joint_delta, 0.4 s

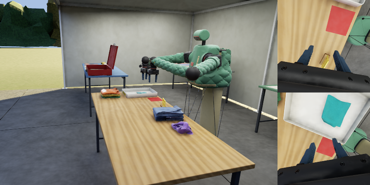R joints 76 45 -75 115 -98 98 123, 695 -150 215, 1 0 -100, -81 -58 -1, 50. L joints 81 38 -80 115 85 -97 -15, 686 75 230, 0 0 -100, -100 1 0, 59. Torso joints 680. Base. Camera 1459 1984 644, -30 -92 -25, -95 30 3

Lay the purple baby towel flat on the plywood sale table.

L500499500499500500500500 B500606500
